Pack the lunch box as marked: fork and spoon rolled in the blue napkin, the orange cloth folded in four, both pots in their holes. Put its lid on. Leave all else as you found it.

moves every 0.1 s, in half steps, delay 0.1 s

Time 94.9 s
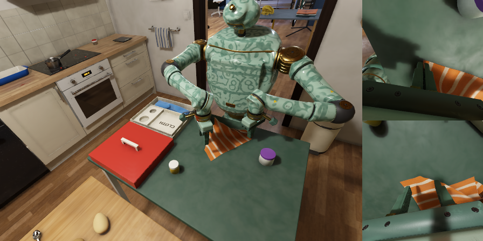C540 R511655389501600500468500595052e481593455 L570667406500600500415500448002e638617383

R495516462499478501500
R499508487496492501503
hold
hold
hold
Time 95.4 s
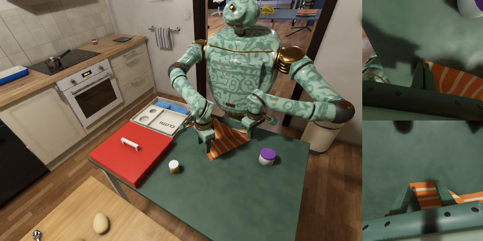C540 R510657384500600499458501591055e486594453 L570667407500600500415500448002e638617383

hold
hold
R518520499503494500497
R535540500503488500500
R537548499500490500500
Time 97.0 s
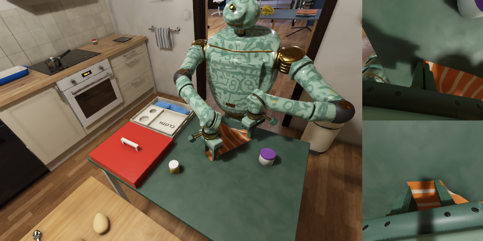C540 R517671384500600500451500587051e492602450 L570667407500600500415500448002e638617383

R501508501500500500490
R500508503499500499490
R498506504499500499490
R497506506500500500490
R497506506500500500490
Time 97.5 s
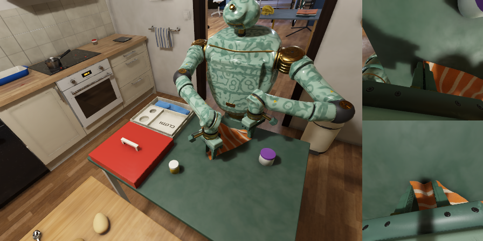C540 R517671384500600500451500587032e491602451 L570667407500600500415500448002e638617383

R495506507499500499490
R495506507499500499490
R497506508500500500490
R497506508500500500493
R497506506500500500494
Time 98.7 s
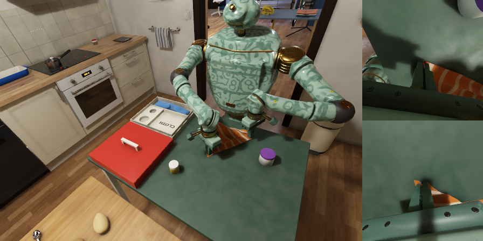C540 R516671386500600499451501587003e488602452 L570667407500600500415500448002e638617383

R484448506501520501500 L491440490495520510500
R480424508500524500500 L488422490494526511500
R480418508501526499500 L489418488495528513500
R476418509501528499500 L485418484495530513500
R474424510501528501500 L481422476497530514500
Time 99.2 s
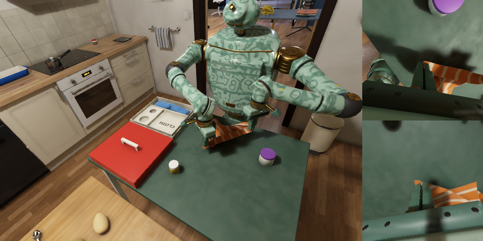C540 R511653388500600500471500596003e482591455 L567648403489599497405489470002e640607381

R474432513501528501500 L476430471498530518500
R472438514500530500500 L472436466499530520500
R471442516500532500500 L468440462500532521500e501506501
R468446518501532499500 L465442459500532521500e497512500
R468448518501530499500 L465444459500530521500
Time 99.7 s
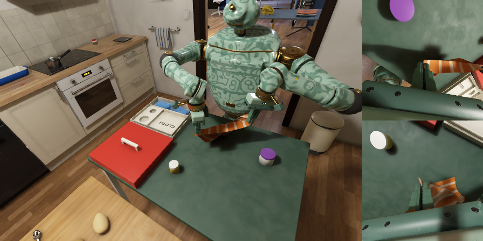C540 R503636392500600500500500600003e476581460 L559630393471596502404471498002e641606381

R469446517500530500500 L466444460499530523500
R471444518500530500500 L468444459499532523500
R472444520503530500500 L465444459500532521500
R474448519503530500500 L462444456502530523500
R477450516500530500500 L461444454505530523500
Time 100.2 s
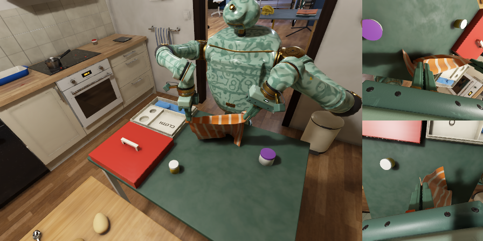C540 R494621397500600500529500596003e472573465 L549615381455588515415453525002e634606380

R479450516500530500500 L460446453506530522500
R479450516500530500500 L457446453508530520500
R482454516500528500500 L458450454506528519500
R484460515500524500500 L464458460505522517500
R490476509501516501500 L480476478504512510500
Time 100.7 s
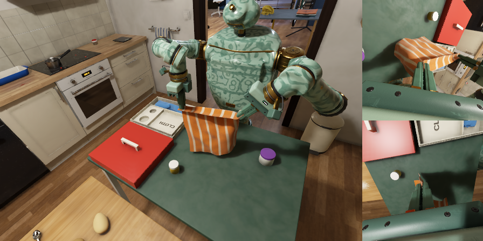C540 R489609400500600499553501585003e470566470 L538601369447578534434437541002e618602378

hold
L501498499499500501500
hold
hold
hold
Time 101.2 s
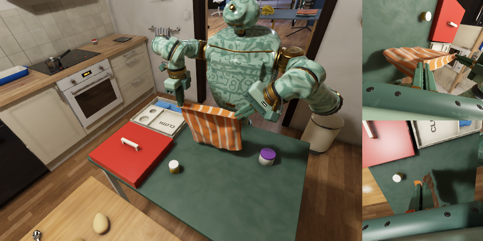C540 R489608401500600500556500583003e471566470 L537600368446576536437435542002e617601378

R501500501500498500500
hold
R499500501500500500500
hold
hold
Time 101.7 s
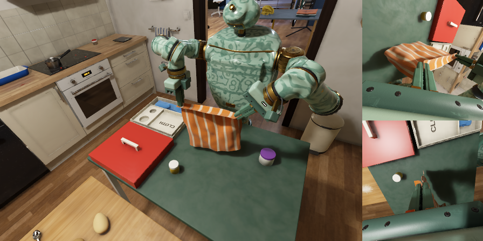C540 R489608401500600500555500583003e471566470 L537600368446576535437435542002e617601378

hold
hold
hold
hold
hold
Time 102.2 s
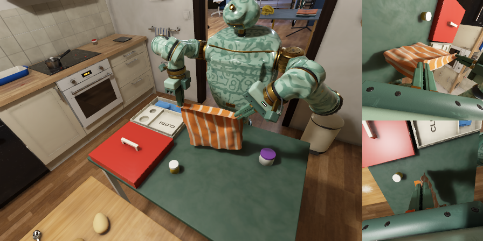C540 R489608401500600500555500583003e471566470 L537600368446576535437435542002e617601378

hold
hold
hold
hold
hold
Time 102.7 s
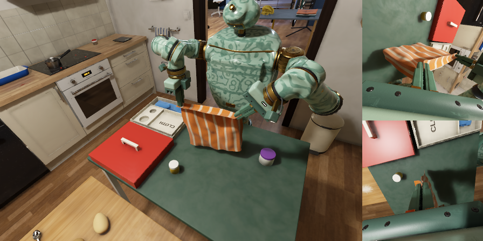C540 R489608401500600500555500583003e471566470 L537600368446576535437435542002e617601378

hold
hold
hold
hold
hold
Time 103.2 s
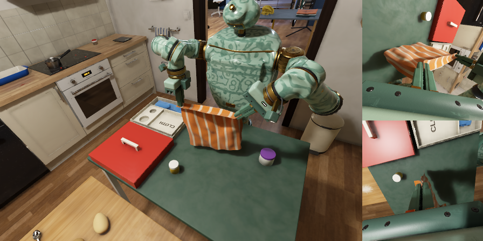C540 R489608401500600500555500583003e471566470 L537600368446576535437435542002e617601378

hold
hold
hold
hold
hold
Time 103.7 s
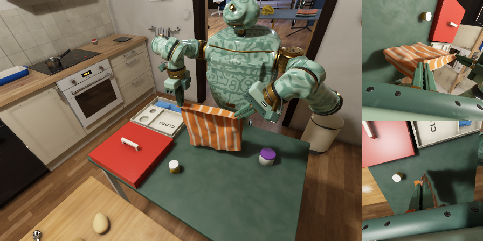C540 R489608401500600500555500583003e471566470 L537600368446576535437435542002e617601378

hold
hold
hold
hold
R499500499 L501502499485520508500
R497500494 L500504497472540517500
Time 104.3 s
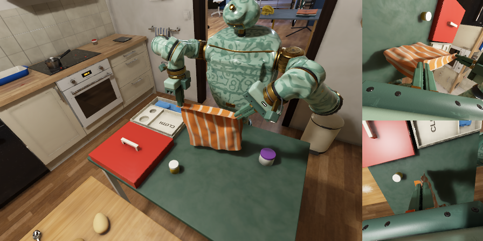C540 R489608401500600500555500583003e471566470 L537600368446576535438435544002e616602378

R495502491 L499504496467546520500
R493502493 L499504496465546521500
R495500494 L499504496465548521500e476518506
R495500494500498500500 L499504496465548521500
R493502493 L499502496465548521500e489504502
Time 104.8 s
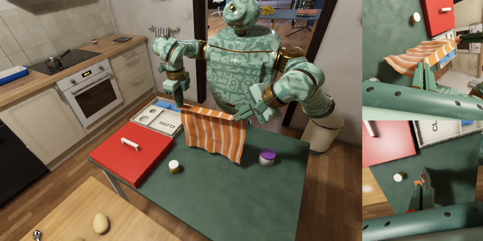C540 R488608398500600500555500583003e473566468 L536601366446576536479447582002e610606379

R495502491 L499504496465548521500e500498500
R496500493 L500502494465546521500
R495500494 L502502496469544520500
L501502499481528512500
hold
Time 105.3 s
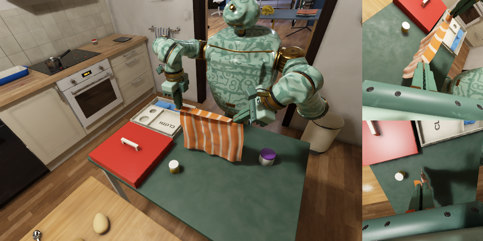C540 R487608396501600500555499584003e474566467 L535602365447576536525474593002e608608380

hold
L503498500
hold
hold
hold
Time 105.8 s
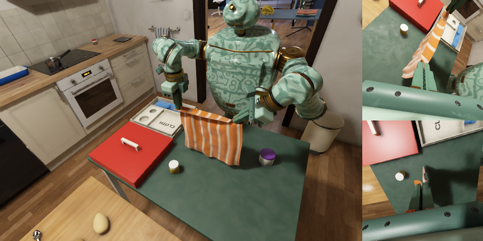C540 R487608396501600500555500584003e474566467 L535602365447577536527475593002e608608380

R499500501
hold
hold
hold
hold
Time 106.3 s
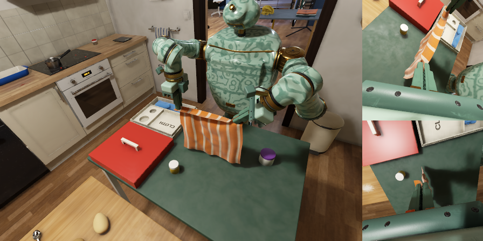C540 R487608396501600500555500584003e474566467 L535602365447577536527475593002e608608380

hold
hold
hold
hold
hold
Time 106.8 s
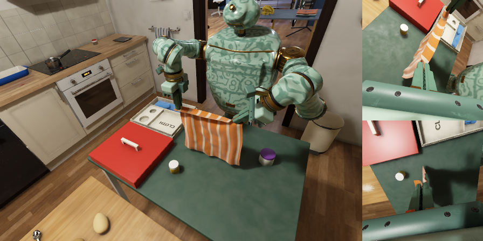C540 R487608396501600500555500584003e474566467 L535602365447577536527475593002e608608380

hold
hold
hold
hold
hold
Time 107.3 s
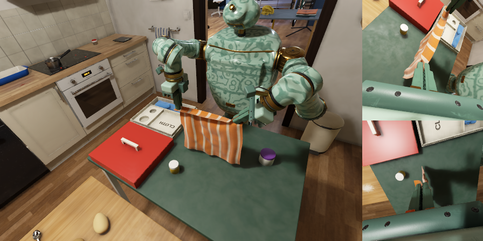C540 R487608396501600500555500584003e474566467 L535602365447577536527475593002e608608380

hold
hold
hold
hold
hold
hold
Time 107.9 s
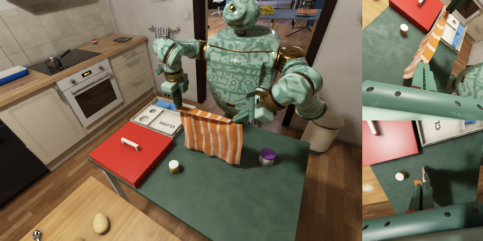C540 R487608396501600500555500584003e474566467 L535602365447577536527475593002e608608380

R500522508 L499520511499498499500
R501544518500500503500 L499542523
R504556529 L506554533499500499500
R514556536 L515554540
R525554542 L525554545
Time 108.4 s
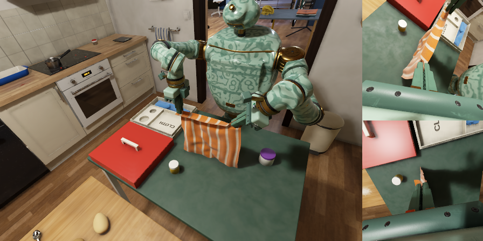C540 R488619402500600500555500584003e467572471 L536613371446577534527477594002e611619382

R529552547500500500500 L530552548
R532550550 L533550548
R532548550500500500500 L533548551
R532546550 L534546553
R533544551 L534544553
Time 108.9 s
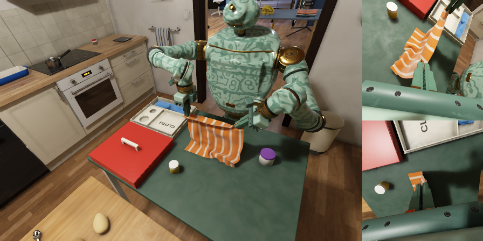C540 R496633414499600499555501583003e459581477 L544627384446577534527477594002e623633388

R534540553 L536540551
R534538553 L536538554
R534536553 L536536554500500497500
R534534553 L536536554
R533534551 L534534553e538532536
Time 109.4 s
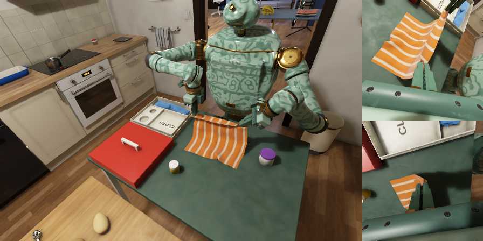C540 R505642427499600499555501584003e455587480 L553636397446577534527477594002e632641394

R530530545 L532530547e532530535
R517518528 L518518529
L508506512
hold
hold
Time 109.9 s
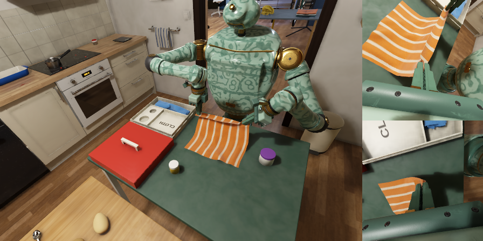C540 R509648434500600500555500584003e454592482 L558641405447577535527476593002e639647401

R501498501
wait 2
R491510484 L490508480507492496500
R483520467 L479518459515482492500
R478528455500502500500 L473524446516478491500
R477528451 L472526442516476491500
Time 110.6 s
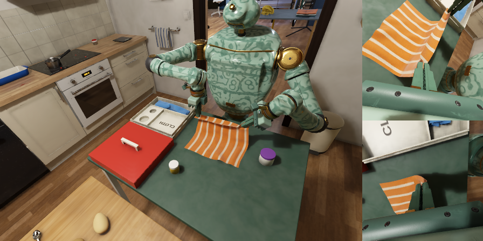C540 R507650430500600500555500584003e455593480 L555644399447577536518469593002e636647400

R477528451 L472528442516474488500
R477528451 L473532444516472488500e466504496
R478528452 L473534444516474488500e465506500
R478526455 L473536446516474488500
R479524459 L475534452513474488500
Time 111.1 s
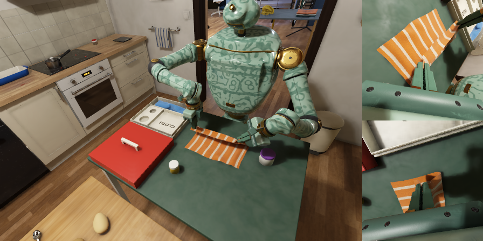C540 R501658416500600500555500583003e459597474 L547652383447577536493453588002e627647398

R482524462 L478536458512476486500
R483522467 L479538459512476486500
R487524471500500500500 L483540464512476486500
R492528483 L488538478509478486500
R499532496 L495534491505482487500
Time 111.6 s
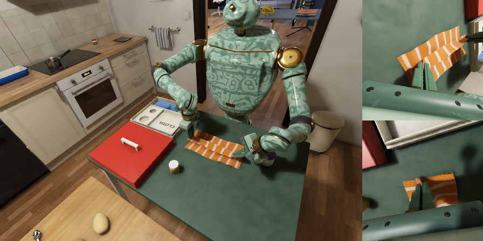C540 R496665407500600501555499583003e463601470 L542663372449579535468446578002e620647398

R500520503 L499522499500490492500
hold
hold
hold
R500506500
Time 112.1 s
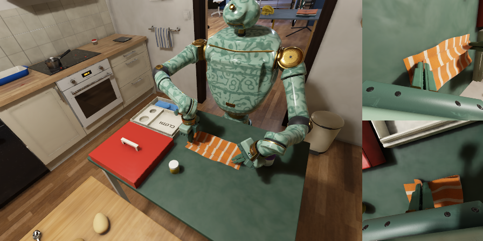C540 R496669407500600500555500583003e463603470 L541667372451581532461447575002e620647398

R500512500 L501498501501498501500
R500510497 L500498497
R496502493499500501509 L499498496
R495500491 L495500494
R493500493500500500511 L495500494
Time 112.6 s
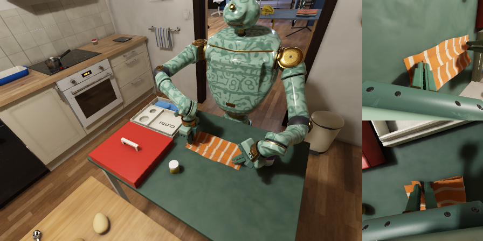C540 R495671406499600500555500583012e464604470 L541667371450581532461446574002e619647398

R493500493 L496498493
R496500493500500500507 L497500494
R496502493 L497500497
R497502494499500501506 L497498497500500500510
R497500497
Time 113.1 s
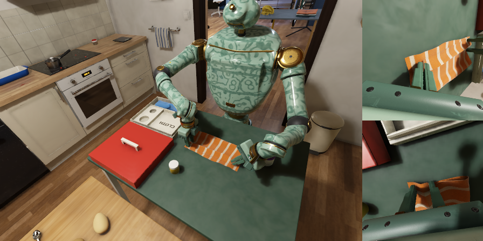C540 R494671404500600500555500583035e465603469 L540667369450581532461446574012e618646398

L500498500
R499502499500500500500
L501494499
R500500500 L512478492
R499494501 L525462486500500500503e515482484
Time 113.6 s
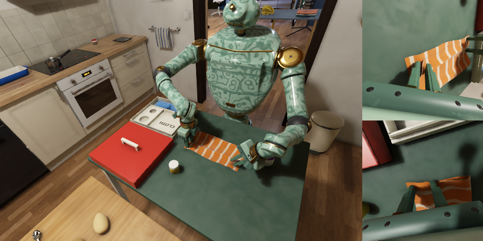C540 R494670403500600500555500583035e465603469 L541665368451581532460446574012e618645396

R500476500 L535450485500496497500e525476480
R501458501 L540446491500488492504
R501448501 L548450502501470480500
R501450501 L555454515501452469503
R501468501 L560456524503444465500
